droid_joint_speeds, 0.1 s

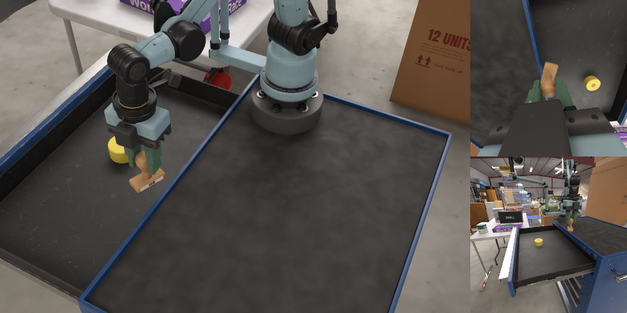R joints 20 14 124 0 90 -22, 346 -130 206, 0 -1 -100, 3 -100 1, 30. Camera 831 297 894, -61 -31 -73, -46 89 1

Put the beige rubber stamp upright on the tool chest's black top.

[-0.62, -0.12, 0.14, 0.00, 0.00, 0.62, 1.00]
